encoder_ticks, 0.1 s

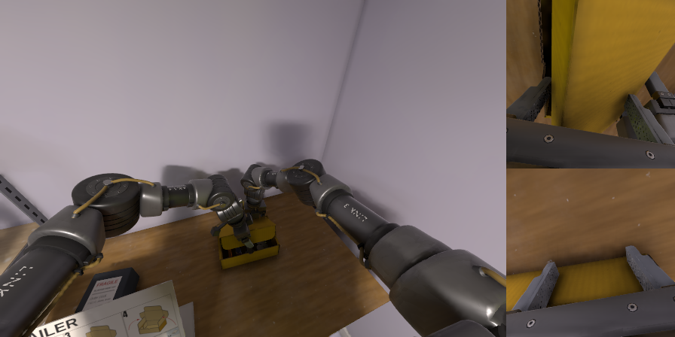R joints 82 5 -120 46 -59 18 -42, 645 -153 871, 0 7 -100, 0 -100 -7, 90. L joints 88 -6 -109 76 -52 -4 81, 542 -108 949, 14 -30 -94, 99 0 15, 95. Torso joints 833. Base. Camera 139 -23 1547, 79 -22 -57, -26 -97 0
2985,2107,683,2575,1381,2247,1566,90,3047,1982,806,2914,1451,2006,2973,95,833,0,0,2048

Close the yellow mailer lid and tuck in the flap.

2984,2104,679,2567,1381,2253,1562,90,3034,1976,808,2877,1445,2057,2959,92,833,0,0,2048
